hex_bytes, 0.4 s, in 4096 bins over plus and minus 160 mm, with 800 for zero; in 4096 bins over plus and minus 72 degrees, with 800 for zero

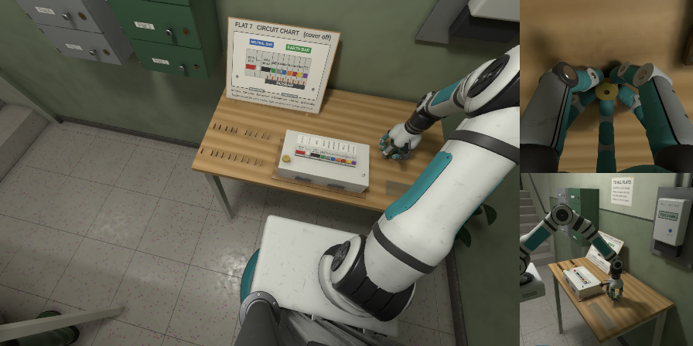R 514 744 463, 0 100 0, -28 0 96, 23, tips 0 -19 147, 19 -6 147, 12 16 147, -12 16 147, -19 -6 147. Base. Camera 760, 0 90 44, 100 0 0

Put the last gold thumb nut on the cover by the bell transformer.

800800800800800800F988008B07996F885175375C72775B89872475C90684E75B800800800
